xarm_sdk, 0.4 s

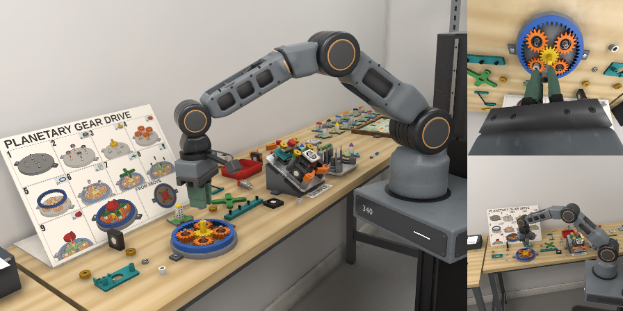R 611 -117 98, -1 0 -100, 80 60 -1, 13. Base. Camera 951 747 482, -43 -86 -29, -88 46 -7
arm.set_servo_cartesian([610.5, -116.8, 98.4, -179.5, -0.1, 126.5])
arm.set_gripper_position(115)
base.move(0.0, 0.0, 0.0)

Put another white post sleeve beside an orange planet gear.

arm.set_servo_cartesian([651.8, -121.3, 64.3, -179.7, 0.2, 126.6])
arm.set_gripper_position(53)
base.move(-0.1, 0.0, 0.0)
